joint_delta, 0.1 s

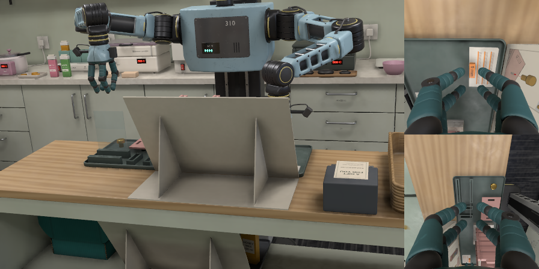R joints 111 56 -100 95 -78 96 39, 492 -276 234, 0 0 -100, -100 -1 0, 16, tips 19 -16 131, 19 16 131, -19 16 131, -19 -17 131. L joints 86 52 -98 92 -93 78 40, 508 264 56, 0 0 -100, 100 0 0, 22, tips 19 19 131, 19 -19 131, -19 -19 131, -19 19 131. Torso joints 730. Base. Camera 1896 513 555, -90 -31 -30, -30 95 -7

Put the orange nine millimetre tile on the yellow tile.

R500500500500500500500499t500499500i500500500m500500500r500499499 L477487492484488475494501t500500499i500500500m500500500r500500500 B500500500
